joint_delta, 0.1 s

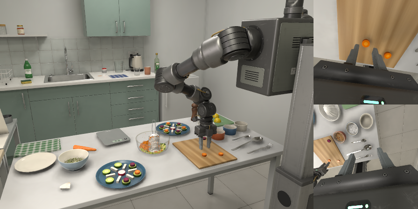R joints 111 35 -117 110 -71 11 -15, 500 -260 372, 0 0 -100, -3 -100 0, 60. L joints 62 24 -113 108 -64 -35 -10, 334 173 69, 0 0 -100, -2 -100 0, 36. Torso joints 896. Base. Camera -655 866 665, 88 -37 -29, -39 -92 -1

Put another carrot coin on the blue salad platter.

L477498497461532495457500 B500500500
